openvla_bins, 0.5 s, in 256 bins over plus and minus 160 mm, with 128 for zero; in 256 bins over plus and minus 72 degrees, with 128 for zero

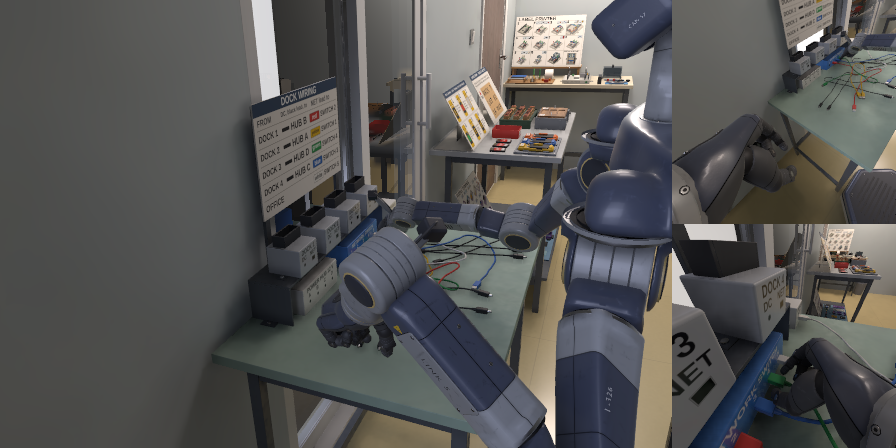R 121 48 1661, -48 66 58, 39 -43 81, 14, tips 15 28 124, 15 68 125, 6 44 70, -10 41 62, -21 40 56. L 54 162 757, 34 75 57, 64 26 -72, 14, tips 15 -26 124, 16 -68 126, 6 -43 74, -10 -41 66, -21 -39 59. Base. Camera 714, -6 -92 -38

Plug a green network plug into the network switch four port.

130 124 125 128 128 128 43 128 126 129 128 128 128 128 128 131 128 128 131 128 128 129 128 128 128 128 128 128 38 128 128 128 128 128 128 128 128 128 128 128 128 128 128 128 128 128 128
